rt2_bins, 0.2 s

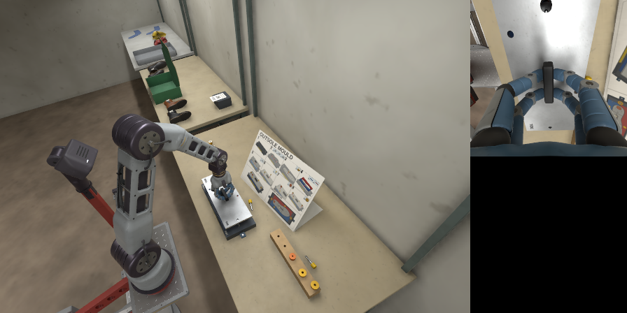R 687 191 103, 0 -1 -100, 100 -1 0, 9, tips 18 -13 146, 18 12 146, -18 13 146, -18 -13 146. Base. Camera 525 -517 1035, 24 68 -69, 90 -42 -11

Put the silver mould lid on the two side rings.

0 127 128 120 128 128 128 255 128 128 128 128 128 128 128 128 128 128 128 128 128 128 128
